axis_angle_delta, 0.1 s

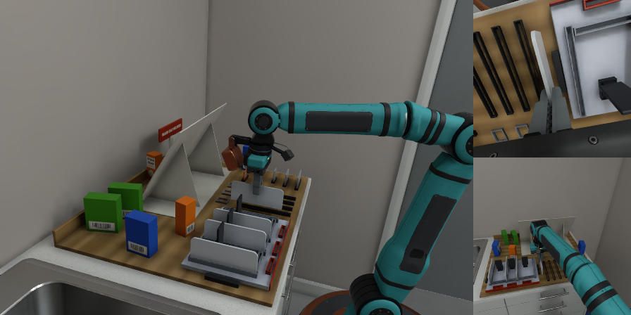R 481 -30 96, 0 -1 -100, 29 96 -1, 3. Base. Camera 560 901 554, -1 -93 -36, -100 -1 6

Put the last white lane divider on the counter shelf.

position: 1.3 3.3 0.6; rotation: 0.93 -0.37 -0.08 0.5; gripper: 0.0
base: 0.0 0.0 0.0
